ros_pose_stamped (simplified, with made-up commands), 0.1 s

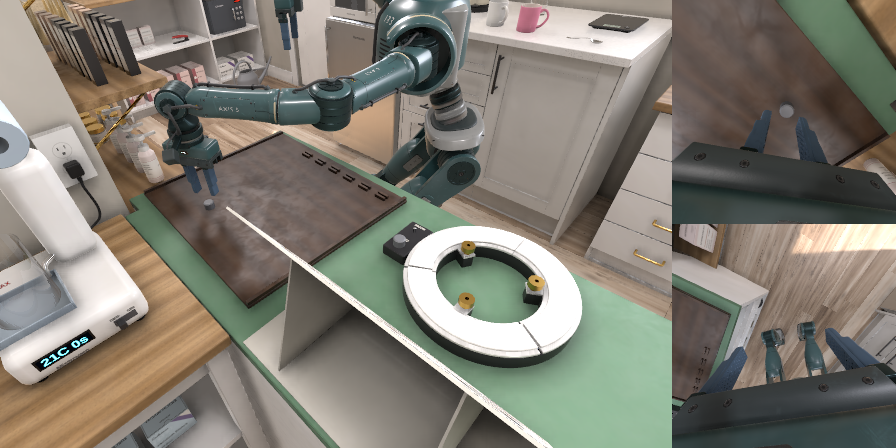R 416 -29 233, 0 0 -100, 0 -100 0, 110. L 531 519 66, 0 0 -100, 98 -21 0, 36. Base. Camera 130 1200 559, 11 -75 -65, -99 -11 -5
right_pose: {position: {x: 0.4160, y: -0.0286, z: 0.2330}, orientation: {x: -1.000, y: 0.000, z: 0.000, w: 0.000}}
right_gripper: {position: 0.1100}
left_pose: {position: {x: 0.5312, y: 0.5186, z: 0.0656}, orientation: {x: -0.779, y: -0.628, z: 0.002, w: 0.001}}
left_gripper: {position: 0.0355}
base: {forward: 0.0000, left: 0.0000, turn_left: 0.000}

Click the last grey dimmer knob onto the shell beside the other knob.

right_pose: {position: {x: 0.4155, y: -0.0283, z: 0.2333}, orientation: {x: -1.000, y: 0.000, z: 0.000, w: 0.001}}
left_pose: {position: {x: 0.5346, y: 0.5193, z: 0.0617}, orientation: {x: -0.779, y: -0.627, z: -0.002, w: 0.000}}
base: {forward: -0.0001, left: 0.0000, turn_left: 0.000}
